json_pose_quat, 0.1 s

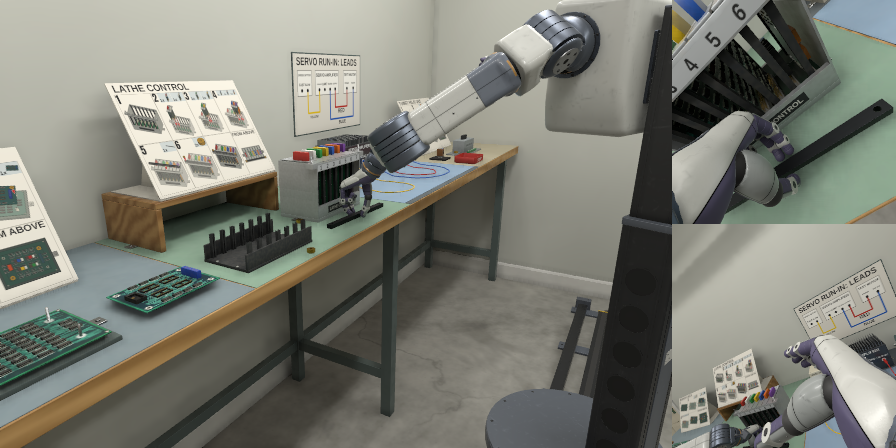R 470 -204 1233, 2 97 -23, 95 5 32, 96, tips 15 -12 123, 21 106 124, 4 106 125, -13 107 122, -28 104 102. L 568 288 836, 0 0 -100, -96 -29 0, 24, tips 16 -27 124, 23 -66 125, 7 -65 125, -10 -40 66, -21 -39 59. Base. Camera -468 1159 1216, 76 -58 -29, -61 -79 -1
{"right": {"position": [0.470, -0.204, 1.233], "rotation": [0.356, -0.462, -0.632, -0.510], "gripper": 0.096, "thumb": [0.015, -0.012, 0.123], "index": [0.021, 0.106, 0.124], "middle": [0.004, 0.106, 0.125], "ring": [-0.013, 0.107, 0.122], "little": [-0.028, 0.104, 0.102]}, "left": {"position": [0.568, 0.288, 0.836], "rotation": [0.001, -0.803, 0.596, -0.002], "gripper": 0.024, "thumb": [0.016, -0.027, 0.124], "index": [0.023, -0.066, 0.125], "middle": [0.007, -0.065, 0.125], "ring": [-0.010, -0.040, 0.066], "little": [-0.021, -0.039, 0.059]}, "base": [0.000, 0.000, 0.000]}

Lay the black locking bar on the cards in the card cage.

{"right": {"position": [0.469, -0.205, 1.233]}, "left": {"position": [0.568, 0.288, 0.835], "rotation": [0.001, -0.804, 0.595, -0.003], "gripper": 0.017, "thumb": [0.015, -0.030, 0.124], "index": [0.023, -0.061, 0.125], "middle": [0.007, -0.060, 0.125], "ring": [-0.010, -0.040, 0.065], "little": [-0.021, -0.039, 0.060]}}
